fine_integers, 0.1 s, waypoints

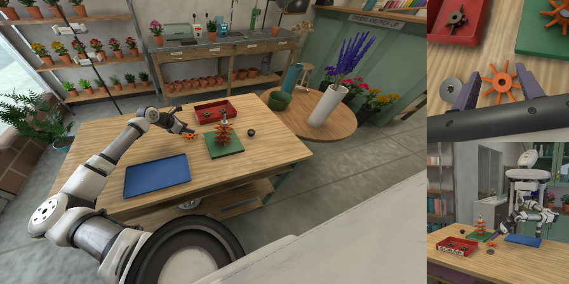R 789 -102 66, 22 -67 -71, -95 -32 0, 55. Base. Camera 243 -28 563, 62 -24 -75, -36 -93 0
78927,-10166,6555,20724,-14890,8498,5485,0,0,0

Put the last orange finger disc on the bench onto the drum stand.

78925,-10189,6593,20706,-14958,8438,5485,5,-45,-2
